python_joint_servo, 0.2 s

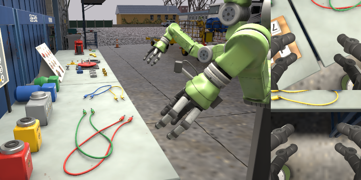R joints 52 -12 74 58 80 -124 80, 488 -479 185, 63 16 -76, 25 -97 0, 64, tips 18 -41 146, 18 40 146, -18 40 146, -18 -40 146. L joints 52 -1 51 79 88 -135 92, 488 481 185, 62 -16 -76, -25 -97 0, 63, tips 18 40 147, 18 -40 147, -18 -40 147, -18 40 147. Torso joints 737. Base. Camera 566 1015 427, 1 -96 -28, -100 -1 -1
right.servo_j([0.909, -0.212, 1.295, 1.019, 1.395, -2.158, 1.392])
right.gripper.move(0.064)
right.move_thumb(0.018, -0.041, 0.146)
right.move_index(0.018, 0.040, 0.146)
right.move_middle(-0.018, 0.040, 0.146)
right.move_ring(-0.018, -0.040, 0.146)
left.servo_j([0.904, -0.016, 0.888, 1.379, 1.536, -2.353, 1.612])
left.gripper.move(0.063)
left.move_thumb(0.018, 0.040, 0.147)
left.move_index(0.018, -0.040, 0.147)
left.move_middle(-0.018, -0.040, 0.147)
left.move_ring(-0.018, 0.040, 0.147)
torso.move(0.737)
base.move(0.000, 0.000, 0.000)

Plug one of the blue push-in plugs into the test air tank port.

right.servo_j([0.906, -0.216, 1.299, 1.022, 1.394, -2.159, 1.396])
right.gripper.move(0.065)
right.move_thumb(0.018, -0.040, 0.146)
right.move_index(0.018, 0.040, 0.147)
right.move_middle(-0.018, 0.040, 0.147)
right.move_ring(-0.018, -0.040, 0.147)
left.servo_j([0.905, -0.013, 0.884, 1.375, 1.535, -2.351, 1.609])
left.gripper.move(0.064)
left.move_thumb(0.018, 0.041, 0.146)
base.move(0.039, -0.034, 0.043)
